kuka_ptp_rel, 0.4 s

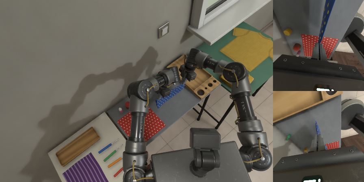R joints 108 9 -123 63 -61 41 36, 634 -115 939, -10 23 -97, -91 -40 0, 2. L joints 114 -9 -128 73 -72 38 -81, 552 67 939, -10 23 -97, -91 -41 0, 2. Torso joints 674. Base. Camera -49 157 2083, 51 4 -86, -13 -98 -12

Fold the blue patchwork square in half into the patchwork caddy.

R: PTP_REL {A1 2.11, A2 2.22, A3 3.35, A4 3.99, A5 -2.45, A6 -1.91, A7 5.06}
R: GRIP(3.0)
L: PTP_REL {A1 2.94, A2 -0.36, A3 -1.32, A4 -0.59, A5 -0.53, A6 2.49, A7 -5.91}
L: GRIP(2.8)
